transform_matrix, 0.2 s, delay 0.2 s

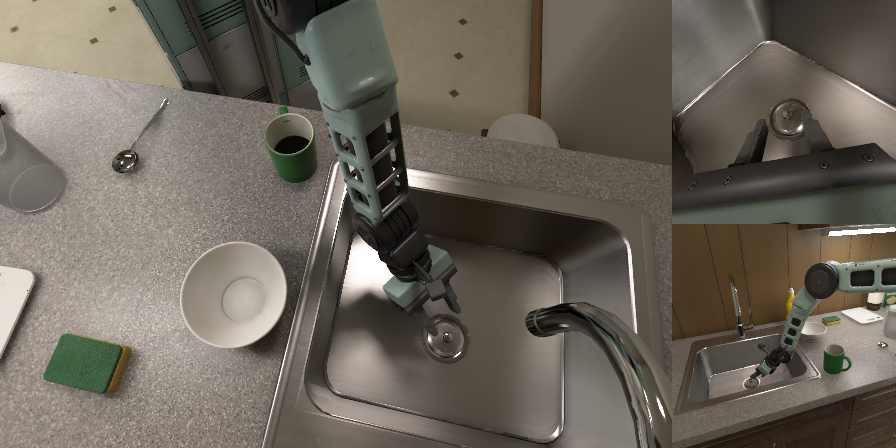R 917 -121 81, 72 11 -69, 14 -99 0, 47. Camera 897 -307 753, -32 18 -93, 55 84 -3
matrix: 0.678 0.144 0.721 0.917 0.098 -0.990 0.105 -0.121 0.728 -0.001 -0.685 0.081; gripper: 0.047

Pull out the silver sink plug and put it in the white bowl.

matrix: 0.678 0.144 0.721 0.946 0.098 -0.990 0.105 -0.119 0.728 -0.001 -0.685 0.047
